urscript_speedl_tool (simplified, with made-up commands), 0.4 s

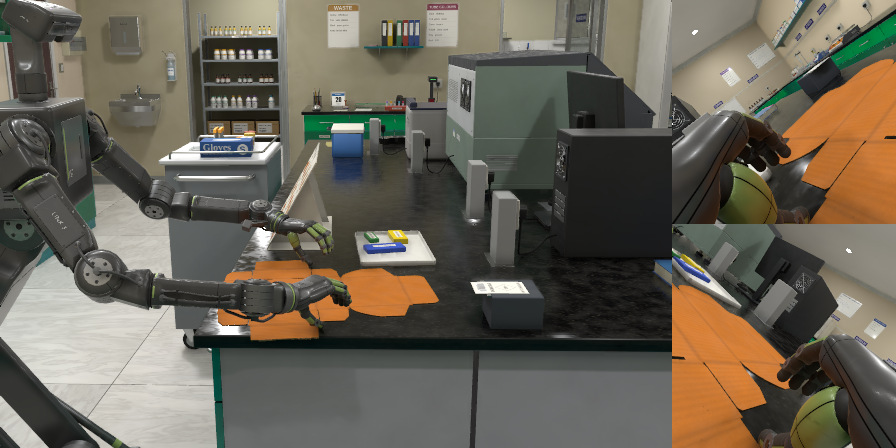R -22 567 1448, 45 79 42, 57 -61 55, 50, tips 14 16 124, 21 81 126, 4 81 125, -12 81 122, -27 83 109. L -58 566 1865, 51 80 -32, -67 61 42, 51, tips 14 -15 124, 21 -81 126, 4 -81 125, -12 -81 122, -27 -83 109. Base. Camera 600, 0 25 97, 100 1 0

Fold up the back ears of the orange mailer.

right: speedl(in_tool([0.077, -0.063, -0.049, -0.03, 0.35, -0.44]), a=5)
right: rq_move(108)
right: set_thumb([0.001, -0.005, 0.000])
right: set_index([0.000, 0.000, 0.000])
right: set_middle([0.000, 0.000, 0.000])
right: set_ring([0.000, 0.000, 0.000])
right: set_little([0.000, 0.000, 0.000])
left: speedl(in_tool([0.072, 0.064, -0.051, 0.05, 0.31, 0.40]), a=5)
left: rq_move(108)
left: set_thumb([0.002, 0.004, 0.000])
left: set_index([0.000, 0.000, 0.000])
left: set_middle([0.000, 0.000, 0.000])
left: set_ring([0.000, 0.000, 0.000])
left: set_little([0.000, 0.000, 0.000])
set_base([0.000, 0.000, 0.000])
